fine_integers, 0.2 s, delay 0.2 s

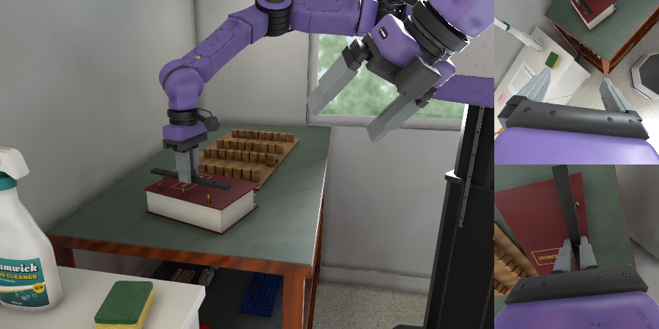R 597 -357 113, -1 1 -100, 91 40 -1, 17. L 579 71 321, 21 -62 -76, -87 24 -44, 94. Base. Camera 978 406 436, -55 -77 -34, -81 58 -1
59704,-35738,11283,-17087,-26235,13,1700,57855,7138,32091,15385,-23332,10051,9400,0,0,0

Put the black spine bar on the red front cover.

61089,-35944,9265,-17123,-26296,-34,5,57796,7122,32121,15375,-23332,10055,9400,-4,0,6
